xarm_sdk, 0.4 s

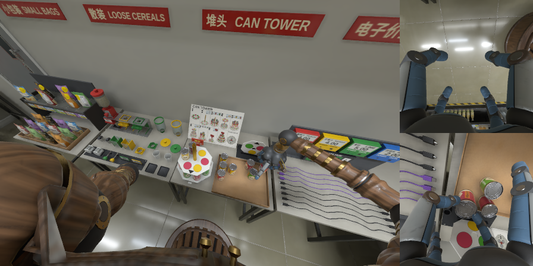R 611 -315 130, 0 0 -100, 52 86 0, 45, tips 0 -32 177, 128 0 171, 0 32 177, -130 0 171. L 80 781 28, 0 0 -100, 64 -77 0, 120, tips 0 70 179, 69 0 179, 0 -69 179, -69 0 179. Base. Camera 111 18 934, 63 15 -76, 23 -97 0
right.set_servo_cartesian([611.1, -314.7, 129.8, -179.9, 0.0, 149.0])
right.set_gripper_position(196)
right.move_thumb(0.0, -32.4, 177.5)
right.move_index(127.8, 0.4, 171.5)
right.move_middle(0.2, 32.4, 177.1)
right.move_ring(-129.6, -0.1, 170.7)
left.set_servo_cartesian([79.7, 781.4, 27.6, 180.0, 0.2, 40.0])
left.set_gripper_position(522)
left.move_thumb(0.0, 70.2, 179.1)
left.move_index(69.4, 0.0, 179.0)
left.move_middle(0.0, -69.4, 179.1)
left.move_ring(-69.4, 0.0, 179.0)
base.move(0.0, 0.0, 0.0)

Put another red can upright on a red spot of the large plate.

right.set_servo_cartesian([577.9, -249.9, 197.5, -179.8, 0.0, 157.2])
right.set_gripper_position(132)
right.move_thumb(0.0, -15.2, 169.0)
right.move_index(121.0, 0.4, 175.1)
right.move_middle(0.1, 7.5, 164.8)
right.move_ring(-127.9, -0.1, 171.3)
left.set_servo_cartesian([79.4, 781.5, 27.1, 179.9, 0.2, 40.0])
left.set_gripper_position(525)
left.move_thumb(0.0, 70.0, 179.1)
left.move_index(69.8, 0.0, 179.1)
left.move_middle(0.0, -69.8, 179.1)
left.move_ring(-69.8, 0.0, 179.1)
base.move(-0.1, 0.0, 0.0)
